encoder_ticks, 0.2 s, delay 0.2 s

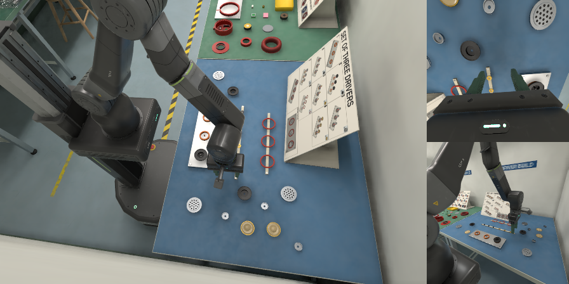R joints 12 46 97 0 37 77, 487 -160 64, 0 0 -100, -100 0 0, 58. Torso joints 493. Base. Camera 551 -449 840, -14 46 -88, 99 13 -9
2189,2576,3151,2052,2467,2928,58,493,0,0,2048

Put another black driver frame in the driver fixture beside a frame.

2226,2655,3003,2049,2533,2893,58,493,0,0,2048
